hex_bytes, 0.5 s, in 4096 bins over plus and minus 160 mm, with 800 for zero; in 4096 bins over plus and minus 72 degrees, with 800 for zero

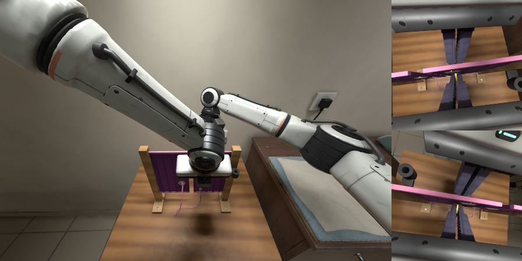R 19 394 304, -13 93 -34, -99 -15 -1, 5. L 18 397 263, 0 94 34, 100 0 1, 6. Base. Head 0 35. Camera 1374, 0 58 82, 100 0 0

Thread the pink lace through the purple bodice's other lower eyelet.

803805801800800800BF18018077FF800800800FFF800800800800800
